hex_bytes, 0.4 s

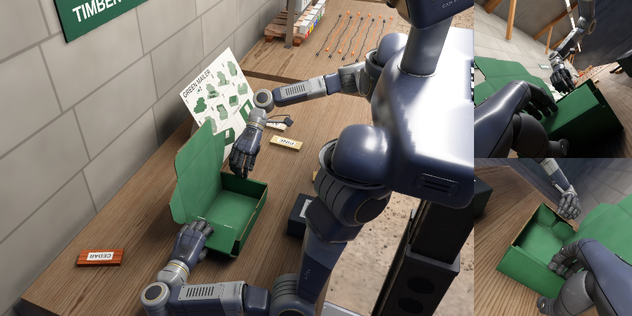R 28 835 965, -12 97 -22, -40 -25 -88, 44, tips 15 18 125, 21 76 126, 4 77 125, -12 77 121, -28 79 110. L -90 847 686, 26 64 72, -22 77 -60, 44, tips 15 -17 125, 21 -76 126, 4 -77 125, -13 -77 121, -27 -78 109. Base. Camera 1767, -1 63 78, 100 1 0

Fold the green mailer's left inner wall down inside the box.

7E884976280080080096E8008008008008008008008008008008008008008008007EC6E787C8008008008AB800800800800800800800800800800800800800800800800800800
